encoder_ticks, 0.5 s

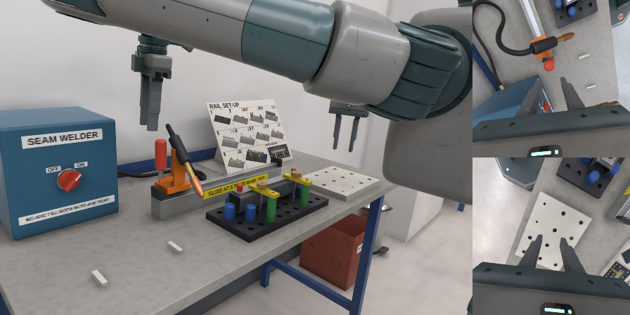R joints 81 74 -83 127 -93 90 125, 451 -397 158, 0 0 -100, 96 30 0, 44. L joints 108 47 -101 100 98 -88 -50, 629 291 276, 8 3 -100, -97 22 -7, 46. Torso joints 774. Base. Camera -98 726 444, 67 -69 -28, -71 -71 6
2970,2895,1099,3494,987,3068,3473,44,3277,2580,893,3190,3158,1044,1478,46,774,0,0,2048

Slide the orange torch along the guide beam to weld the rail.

2971,2896,1100,3494,988,3068,3473,44,3260,2534,890,3155,3205,1045,1625,46,774,0,0,2048
